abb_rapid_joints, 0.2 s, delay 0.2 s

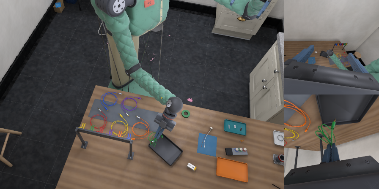R joints 8 -7 9 114 -49 -94 50, 663 -414 139, 17 -69 -71, 97 25 0, 3. L joints 63 33 -23 125 -85 78 6, 618 59 735, 19 -89 -40, -97 -23 4, 110. Torso joints 846. Camera 892 -812 1358, -34 37 -87, 67 74 4
T_ROB_R: MoveAbsJ [7.8,-7.4,8.9,114.3,-48.8,-94.4,50.3], vmax, fine, tool0;
T_ROB_R: g_MoveTo 3.2;
T_ROB_L: MoveAbsJ [62.8,32.6,-22.9,125.3,-85.5,78.4,5.6], vmax, fine, tool0;
T_ROB_L: g_MoveTo 110.0;
Set_torso [846.2];

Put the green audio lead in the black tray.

T_ROB_R: MoveAbsJ [10.4,-7.8,7.4,110.5,-50.6,-95.9,54.2], vmax, fine, tool0;
T_ROB_R: g_MoveTo 0.0;
T_ROB_L: MoveAbsJ [62.8,32.6,-22.9,125.4,-85.5,78.4,5.7], vmax, fine, tool0;
